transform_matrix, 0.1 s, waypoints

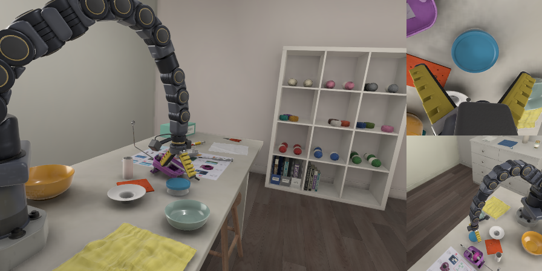R 420 69 807, 1 0 -100, 24 -97 1, 88. Camera 89 -551 1081, 55 81 -22, 84 -55 7
matrix: 0.970 0.245 0.010 0.420 0.245 -0.970 -0.004 0.069 0.009 0.006 -1.000 0.807; gripper: 0.088

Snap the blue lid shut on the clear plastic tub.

matrix: 0.970 0.243 0.016 0.389 0.243 -0.970 0.005 0.064 0.016 -0.001 -1.000 0.858
